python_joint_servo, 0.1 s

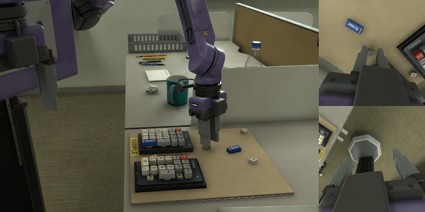R joints 152 47 47 124 -26 -93 85, 387 -175 271, 0 0 -100, 0 -100 0, 94. L joints 136 24 7 112 -42 -28 25, 482 278 45, 12 -3 -99, -26 -97 0, 24. Torso joints 689. Base. Camera 794 -404 466, -52 75 -40, 82 57 -1
right.servo_j([2.645, 0.814, 0.828, 2.166, -0.449, -1.615, 1.489])
right.gripper.move(0.094)
left.servo_j([2.372, 0.411, 0.122, 1.948, -0.736, -0.495, 0.434])
left.gripper.move(0.024)
torso.move(0.689)
base.move(0.000, 0.000, 0.000)

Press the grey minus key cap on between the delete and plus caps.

left.servo_j([2.346, 0.400, 0.117, 1.939, -0.746, -0.468, 0.440])
